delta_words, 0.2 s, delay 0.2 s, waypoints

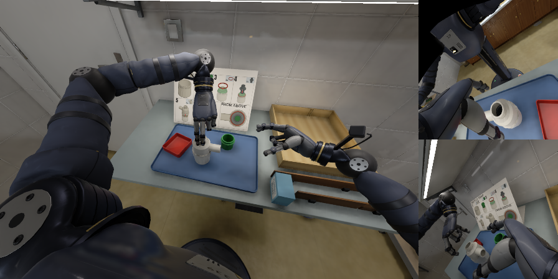R 176 331 305, -97 25 4, 4 0 100, 92, tips 15 -7 125, 24 100 125, 6 100 125, -10 40 66, -21 39 60. L -32 354 369, 0 100 0, -2 0 100, 96, tips 15 10 124, 24 -102 125, 6 -104 125, -10 -40 66, -21 -39 60. Camera 534, 0 74 68, 100 0 0

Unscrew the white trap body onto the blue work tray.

R right 0t500501500i500500500m500501500r500500499l500500500 L down 50 ccw 1 close 7t500496501i500503500m500504500r500499500l501500501
